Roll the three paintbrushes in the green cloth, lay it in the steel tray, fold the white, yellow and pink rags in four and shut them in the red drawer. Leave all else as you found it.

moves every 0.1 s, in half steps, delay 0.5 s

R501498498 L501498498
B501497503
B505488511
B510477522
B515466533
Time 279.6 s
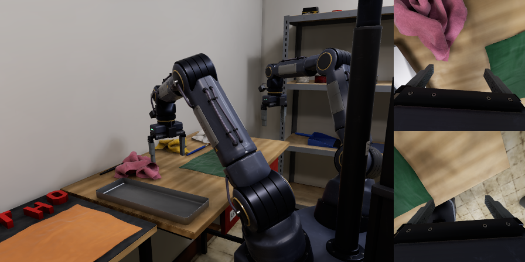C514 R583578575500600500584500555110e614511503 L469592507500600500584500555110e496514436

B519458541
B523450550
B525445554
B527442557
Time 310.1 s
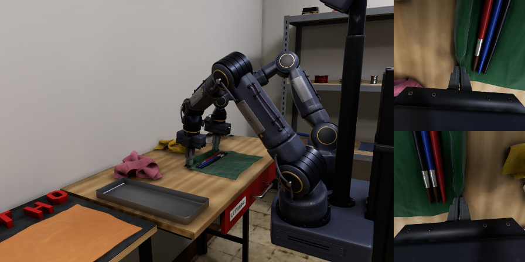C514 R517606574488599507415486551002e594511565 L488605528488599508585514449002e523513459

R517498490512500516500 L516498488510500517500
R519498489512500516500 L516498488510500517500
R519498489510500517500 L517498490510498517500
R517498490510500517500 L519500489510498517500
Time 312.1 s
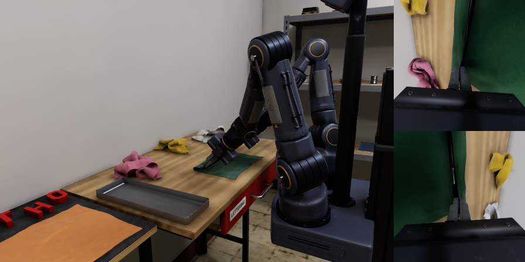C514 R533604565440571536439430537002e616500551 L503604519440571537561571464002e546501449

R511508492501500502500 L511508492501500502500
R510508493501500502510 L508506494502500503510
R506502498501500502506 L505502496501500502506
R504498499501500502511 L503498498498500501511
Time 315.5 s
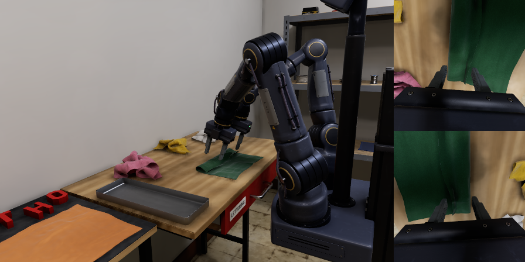C514 R531596555477596514418473550058e614501552 L511596524477596515582527450058e542502448

R502498499500500500500
hold
hold
hold
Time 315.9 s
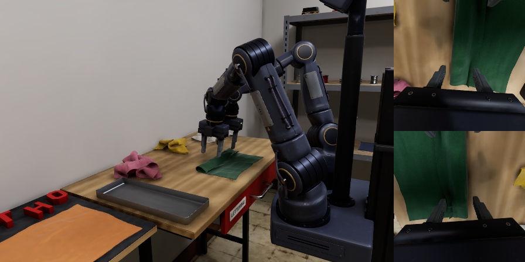C514 R527597555488599507415486551058e604503552 L509596528489599508585514449058e537505455

hold
R503498500
R502498503
hold
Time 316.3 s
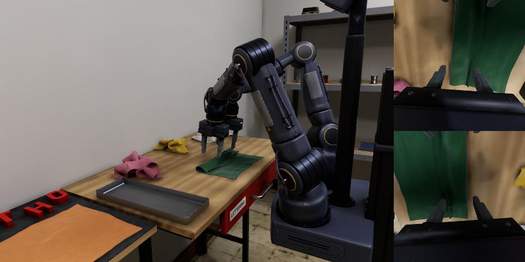C514 R527596555488599507415486551058e604503552 L510596528489599508585513449058e536505455

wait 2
R503508498499500496506 L502508499498500497506
R503516498496502491512 L503516498494502492512
R502520499493502490500 L503520498493502490500
R502518499493502490511 L503518498495502489518
R503518498493502490500 L503518498495502489500
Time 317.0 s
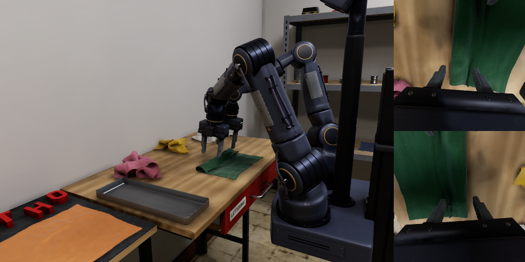C514 R527596555488599507415486551058e604503552 L510596528489599508585513449058e536505455

R502518496493502490500 L502518499493502490500
R502520499 L502520499
R502520499 L502520499
R502520499 L502520499
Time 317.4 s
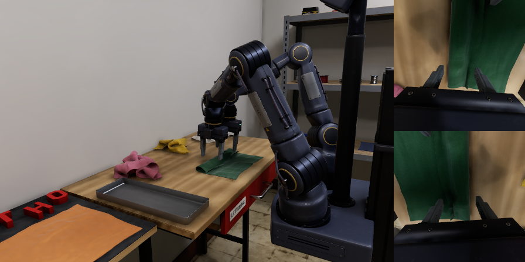C514 R527600555494600503415493553076e600504553 L510600528495600504585507447074e534506458

R502520499 L502518499
R502514499 L502514499
R502508499502500499497 L502510499500502500497
R500504500 L500504500
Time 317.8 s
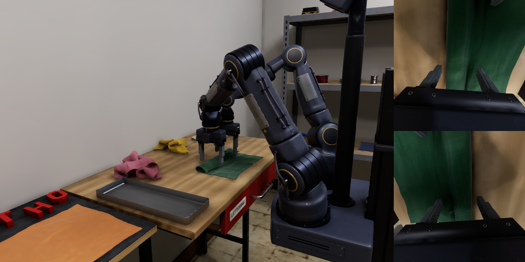C514 R527604555500600500416500554076e595506554 L510604528500600500584500446076e531509461

R498502501500500500500
R500498503500500500497 L498498501
R498498501 L497498502
R496498501500500500497 L497498502500498500497
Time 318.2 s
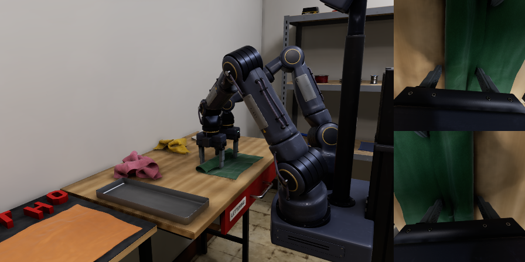C514 R527608555500600500416500554076e594507554 L510608528500600500584500446076e530509463

R495498504 L497500502
R497498502500500500497 L497500502500500500497
R498500501
R498500501500500500497 L498498501500500500497
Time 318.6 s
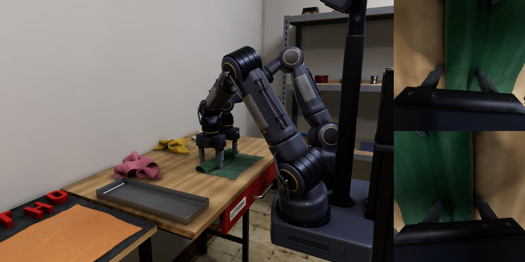C514 R527609555500600500416500554070e593507554 L509608528500600500584500446073e530510463

hold
R500498500501500502497 L500498500500500500497
hold
R502498499500500500497 L502500499501500502497
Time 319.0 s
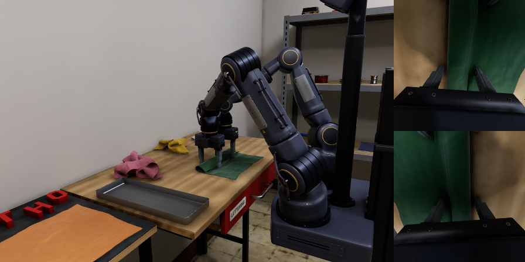C514 R526609556501600500416500554064e592508554 L508609529500600500584500446067e529510464

hold
R502498499500500500497 L502498499500500500497
hold
R502498499500500500497 L500498500500500500497
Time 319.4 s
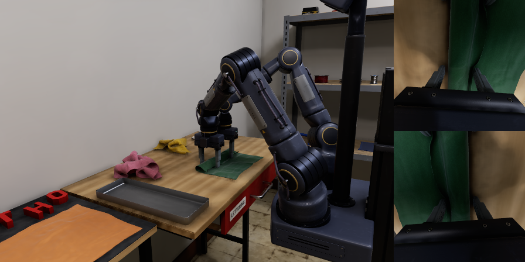C514 R525609556500600500416500554058e591508554 L508608529500600500584499446061e529510464

hold
R502500499500500500497 L502500499500500500497
hold
R502500499500500500497 L502500499500500500497
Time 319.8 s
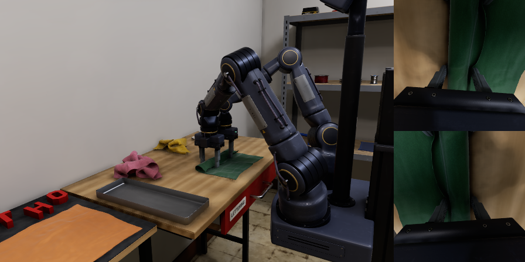C514 R525609556500600500416500554052e591508554 L508608529500600500584500446055e529510464

R500500497 L502500499
R500500497500500500497 L502500499500500500497
hold
R502498499500500500497 L502498499500500500497
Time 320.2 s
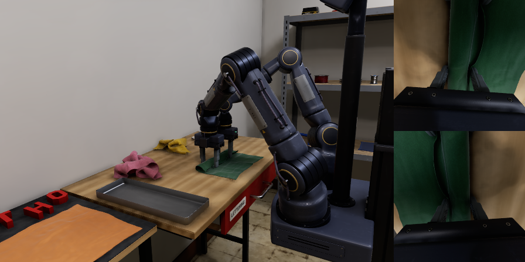C514 R525609556500600500416500554046e591508554 L508609529500600500584500446049e529510464

hold
R500498500501500502497 L502498499500500500497
hold
R502500499500500500497 L502500499501500502497
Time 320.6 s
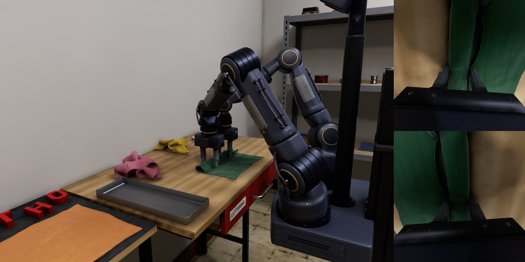C514 R525609556501600500416500554040e591508554 L508609529500600500584500446043e529510464

hold
R503500500500500500497 L502498499500500500497
hold
R502498499500500500497 L500500500500500500497
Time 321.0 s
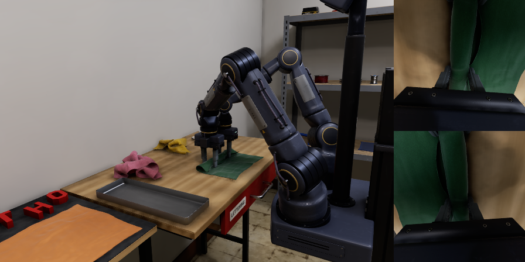C514 R525609556500600500416500554035e591508554 L508609529501600500584499446037e529510464

hold
R502498499500500500497 L502498499500500500497
L502498499
R502498499500500500497 L502498499500500500497
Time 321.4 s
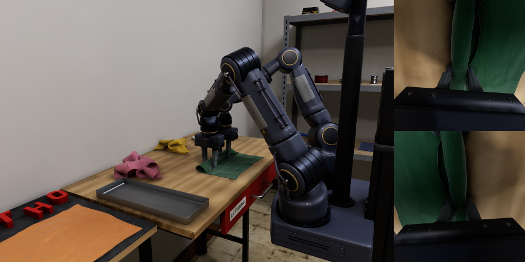C514 R525609556500600500416500554029e591508554 L508609529500600500584500446031e529510464

hold
R502500499500500500497 L502500499500500500497
hold
R502500499500500500497 L502500499500500500497
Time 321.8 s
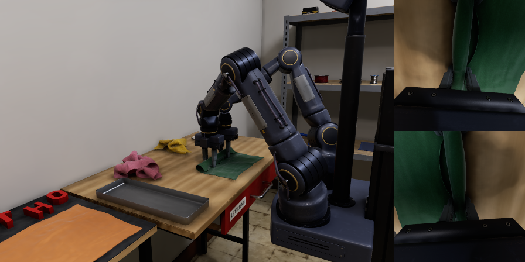C514 R525609556500600500416500554023e591508554 L508609529500600500584500446026e529510464

hold
R500498500500500500497 L502498499500500500497
hold
L500498500501500502497
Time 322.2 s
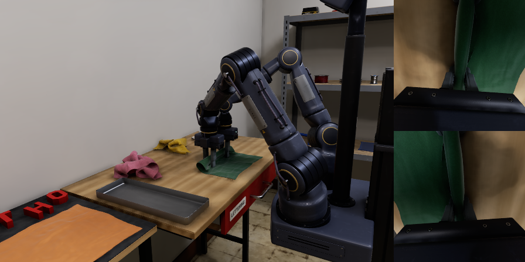C514 R525609556500600500416500554017e591508554 L508609529500600500584500446020e529510464

hold
L502498499500500500500
R502498499501500502512
hold
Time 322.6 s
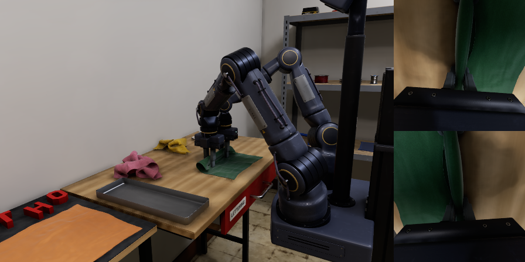C514 R525609556501600500416500554014e591508554 L508609529501600500584499446015e529510464

hold
hold
R502498499
R502492499
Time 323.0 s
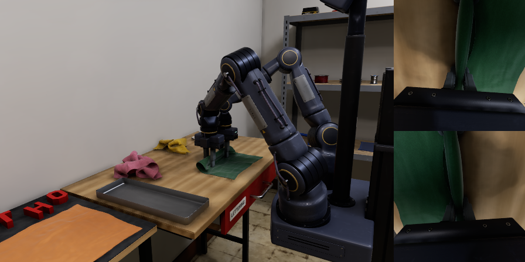C514 R525609556500600500416500554014e591508554 L508609529500600500584500446015e529510464

R502484499
R502478499
R502476499
R502478499
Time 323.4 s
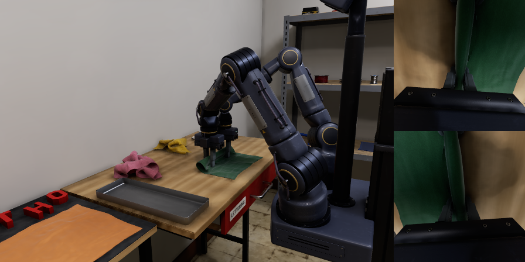C514 R525609556500600500416500554026e591508554 L508609529500600500584500446015e529510464

R502484499
hold
hold
R502498499500500500497
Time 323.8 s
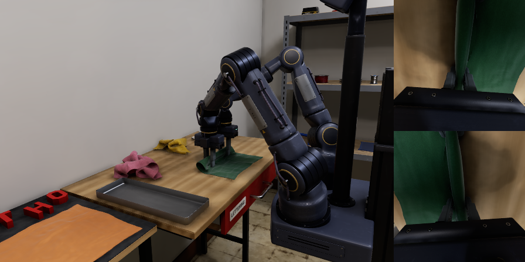C514 R525605556500600501416500554026e593507554 L508609529500600500584500446015e529510464

hold
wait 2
R500500500500500500497
hold
R502498499500500500497
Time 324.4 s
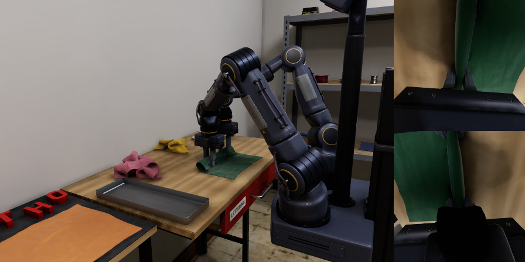C514 R525603556500600500416500554026e594506554 L508609529500600500584500446015e529510464

hold
R502498499500500500497
hold
R502500499500500500497
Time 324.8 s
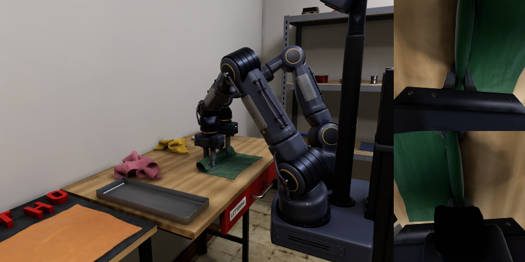C514 R525603556500600500416500554020e594506554 L508609529500600500584500446015e529510464

hold
hold
hold
L502500499500500500511
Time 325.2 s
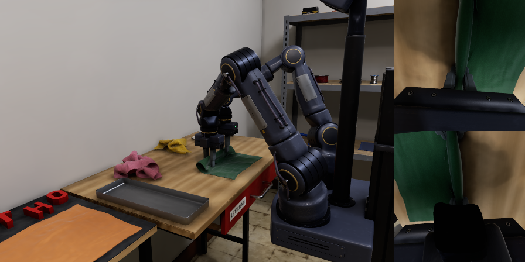C514 R525603556500600500416500554014e594506554 L508609529500600500584500446015e529510464

hold
hold
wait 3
L502496499
L502492499
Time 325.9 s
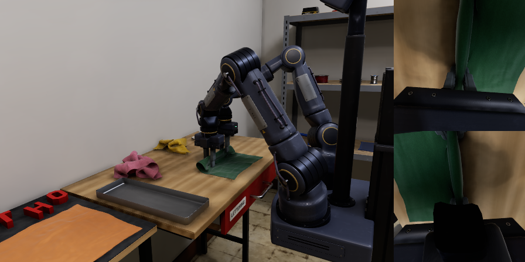C514 R525603556500600500416500554014e594506554 L508609529500600500584500446022e529510464

L502484499
L502478499
L500474500
L500478500
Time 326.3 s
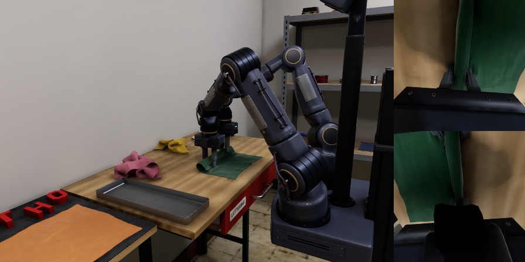C514 R525603556500600500416500554014e594506554 L508609529500600500584500446026e529510464

L502484499
hold
hold
L500500500500500500497
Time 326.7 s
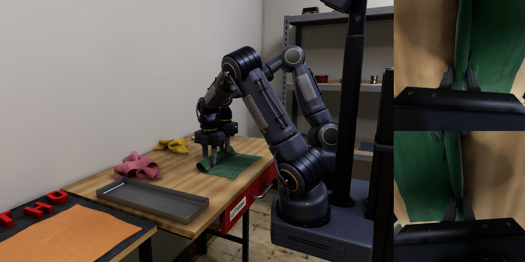C514 R525603556500600500416500554014e594506554 L508605529500600500584500446026e530510463

hold
L502498499
hold
hold
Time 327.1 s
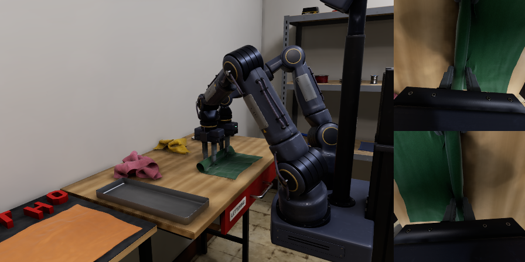C514 R525603556500600500416500554014e594506554 L508603529500600500584500446026e530509462

hold
L502500499500500500497
hold
L502498499500500500497
hold
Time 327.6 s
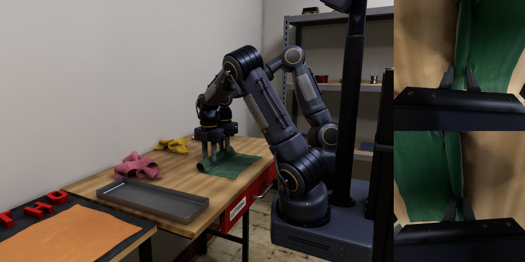C514 R525603556500600500416500554014e594506554 L508603529500600500584500446026e530509462

L500498500500500500497
hold
L502500499500500500497
hold
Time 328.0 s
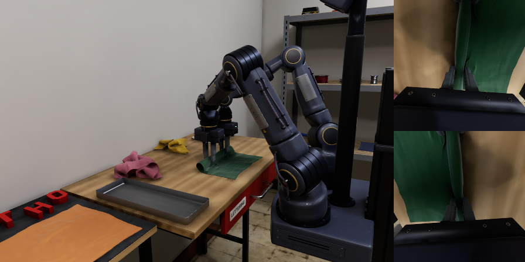C514 R525603556500600500416500554014e594506554 L508603529500600500584500446020e530509462

hold
hold
R503498498504500509500 L503498498506500508500
R505496496510500517500 L506498495512500516500
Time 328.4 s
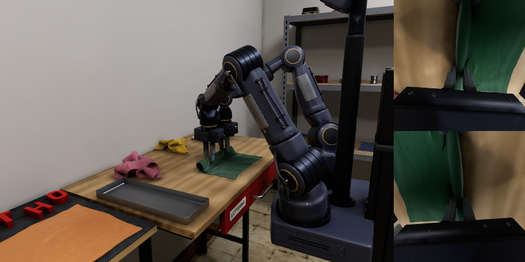C514 R525603556500600500416500554014e594506554 L508603529501600500584499446014e530509462

R508496494513500521500 L508496494513500521500
R506498495511500519500 L506498495513500521500
R508500497511500519500 L508500497513500521500
R508500494514500519500 L509500496511500519500
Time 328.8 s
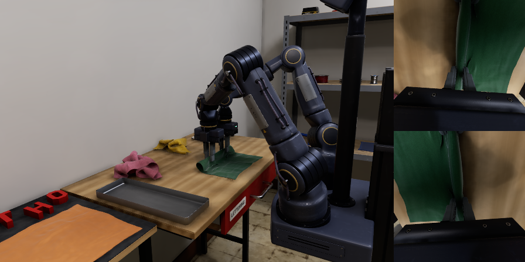C514 R525603556500600500416500554014e594506554 L508603529501600500584500446013e530509462

R509500496514500519500 L509500496513500518500
R508502497513500521500 L508500494514500519500
R508502497513500521500 L508502494513500521500
R508502494514500519500 L508504494511500522500e533488498
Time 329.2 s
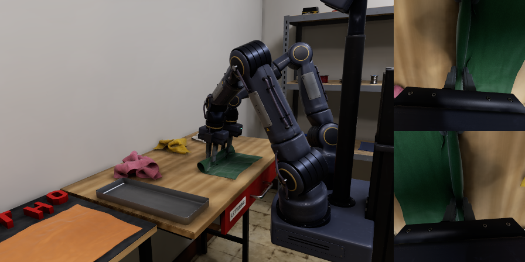C514 R527603555485598509417483553014e603503552 L509603528485598510583518447013e537505456

R509504496513500518500 L506504495511500519500
R509504496511500519500 L508504494511500519500
R508504494511500519500 L508506494513500521500
R509506496513502521500e503494456 L510506493513500521500
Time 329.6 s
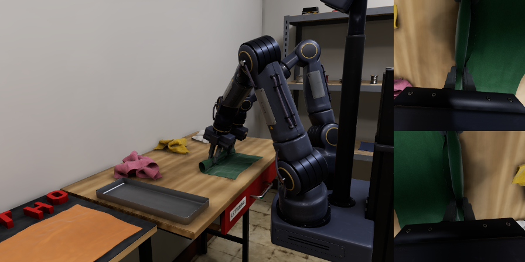C514 R528603554472594518420467551014e607501549 L511603527473595518580533449013e541503453

R509508496514502519500 L510508493511498519500
R508508494513500518500 L508508494511498519500
R505504496507500512500 L505504496508500511500
hold
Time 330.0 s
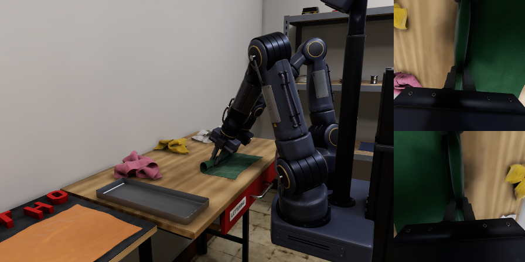C514 R529604553459587526426452547014e611500545 L512604526460588526574548453013e547501453

R502500499
hold
hold
R500500500500500500508 L502500499500500500509
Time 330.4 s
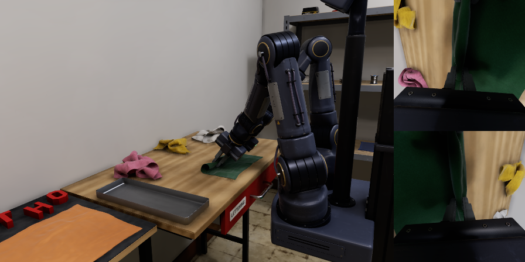C514 R531606552447578534434437541014e610499535 L514606525447578534566563459013e554500456

hold
hold
R503500498
hold
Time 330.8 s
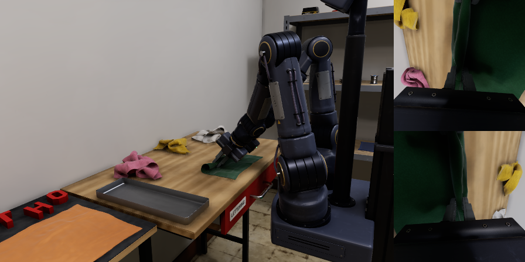C514 R531606552446576535436436541014e610499534 L514606525446576535565565459013e554500456

L502504499
hold
hold
R508494497498500497500 L506496495496500495500
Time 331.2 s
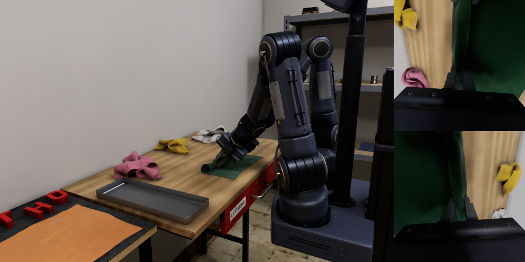C514 R531606552445576535436435541021e610499534 L514606525446576535564565459013e554500457

R514486492495500494500 L513488491494500492500
R513482491496500491500 L512482493494500492500
R508482494495500489497 L509482496494500492497
R504484499492500486500 L503484498492498486500
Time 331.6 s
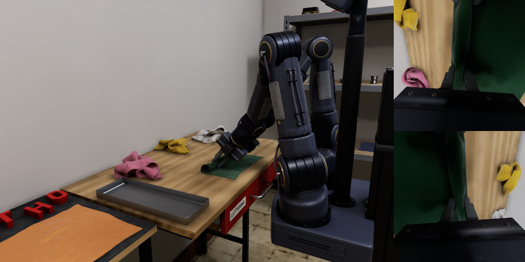C514 R531606552445576535436435541021e610499534 L514605525446576535564565459021e554500456

R498486501490500483500 L498484501489498481500
R495488504486500481500 L495486504487500479500
R492488503485500479497 L492488503487502479497
R492490503486500478500 L491490504487502479500
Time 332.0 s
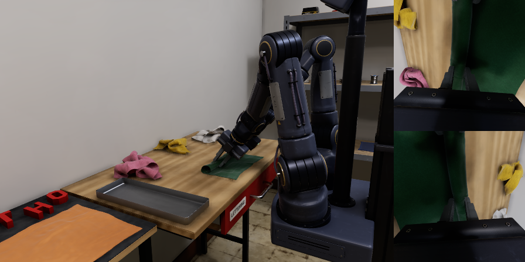C514 R533603551449579533433439543022e615498538 L516604524449579533567561457022e553500452

R491494504487500479497 L491494504487500479497
R492496506486500478500 L492496506486500478500
R492498506484500475497 L490498507484500475497
R489500505484500475500 L489500505483500473500
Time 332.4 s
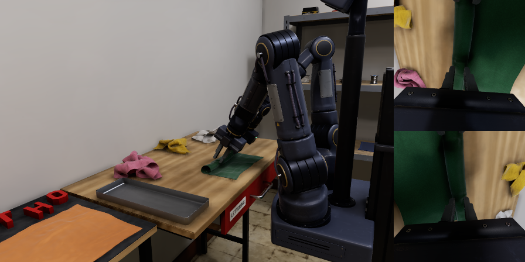C514 R533601551459587526426451547019e616499544 L516600524459588526574548454019e550500449

R488502507484498475497 L488502507484500475497
R488502507484498475500 L489502508484500475500
R488502507484500477497 L489502508485502476497
R492500503489500485500 L494500505491502484500
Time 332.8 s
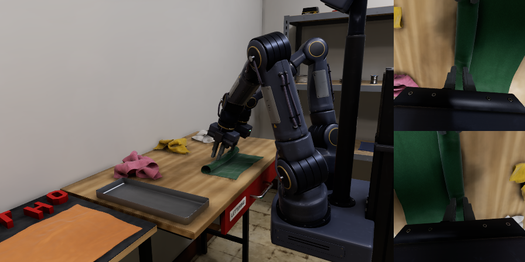C514 R531599553474595517420469551014e611500547 L513599525474595517580531449013e545502451

hold
hold
hold
hold
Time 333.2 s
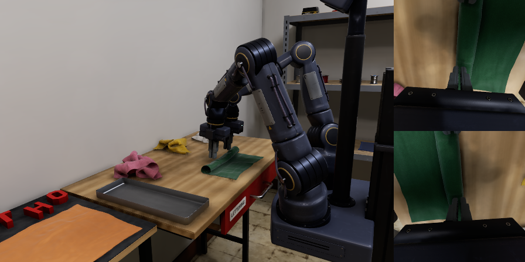C514 R528599554493600505416492553006e600503550 L511599527494600505584508447005e537505459

hold
R501500502
R501498502 L499500498
R501498502
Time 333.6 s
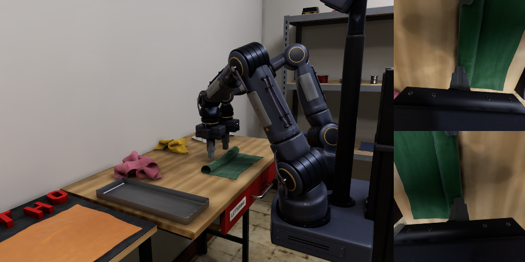C514 R527600555500600500415500553000e596505551 L510599528501600501584500446000e534507461

L500498500
hold
hold
R502508499 L502508499
R500518500 L500516500
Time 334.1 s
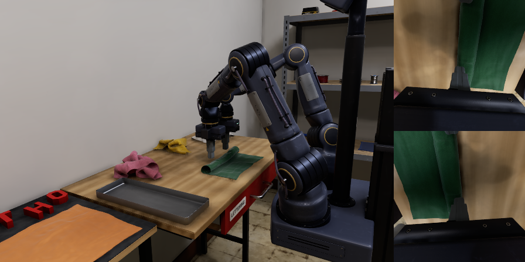C514 R527600555500600500415500553000e596505551 L509600528501600501584500446000e534507461

R500520500 L500520500
R500518500e487502492 L502520499
R502518499 L502518499
R500516497 L502514499
R505510496 L505510496
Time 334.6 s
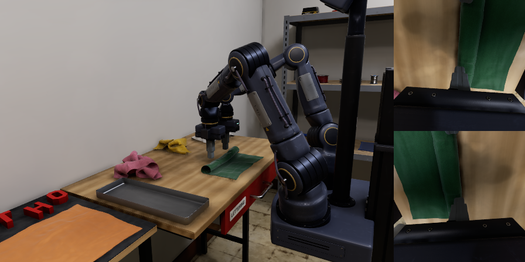C514 R527600555500600500415500553000e596505551 L509600528501600501584500446000e534507462

R509502496 L506502495
R511500495 L510500493
R512500493 L512502493498500501500
R514500492 L516502491
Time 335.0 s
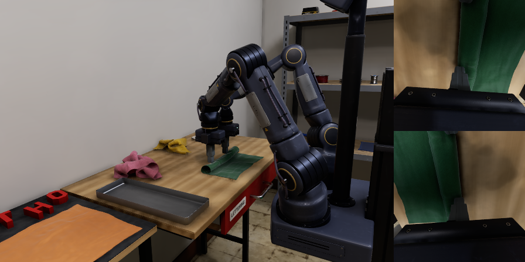C514 R526605555500600500415500553000e593505550 L509605528501600501584500446000e533508463

R516500491 L515502489
R515500489 L515502489
R515500489 L517502490
R516500491 L519502489
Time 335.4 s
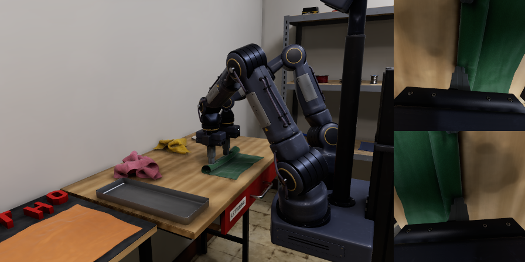C514 R528606555500600500415500553000e594505550 L510606527501600501584500446000e533508463

R517500490 L521500487
R519500489 L521500487
R521500487 L521502487
R521500487 L522502486
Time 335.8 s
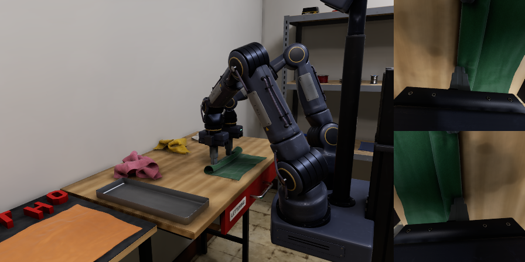C514 R530606553500600500415500553000e596504550 L513606526500600500584500446000e535507462

R522500486 L522500486
R522500486 L524500485
R522498486 L524500485
R514500492 L516500491
